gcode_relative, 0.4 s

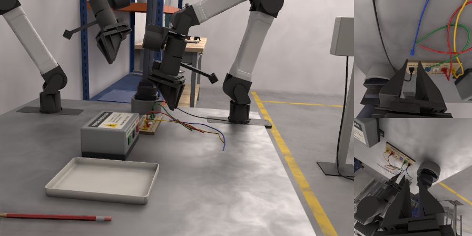R 53 -107 1034, 23 47 -85, -74 -48 -47, 19. L 107 97 911, -4 -23 -97, 97 -26 2, 24. Camera 1118 141 1168, -96 -3 -28, -5 100 4

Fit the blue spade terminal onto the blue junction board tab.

T2 G91 G1 X-2.2 Y-1.4 Z-9.3 A-0.2 B0.0 C-0.6 S23.6
